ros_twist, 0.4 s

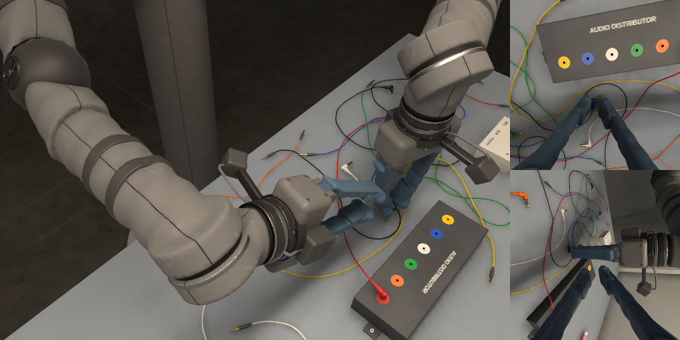R 635 97 125, -24 88 -42, -11 41 91, 14. L 593 184 37, -2 0 -100, 12 -99 0, 14. Camera 923 -159 594, -62 23 -75, 36 93 0

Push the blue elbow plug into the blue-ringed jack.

right_twist: {linear: {x: 0.000, y: 0.000, z: 0.000}, angular: {x: 0.00, y: 0.00, z: 0.00}}
right_gripper: {position: 0.014}
left_twist: {linear: {x: -0.023, y: -0.002, z: -0.028}, angular: {x: 0.00, y: 0.00, z: 0.00}}
left_gripper: {position: 0.014}
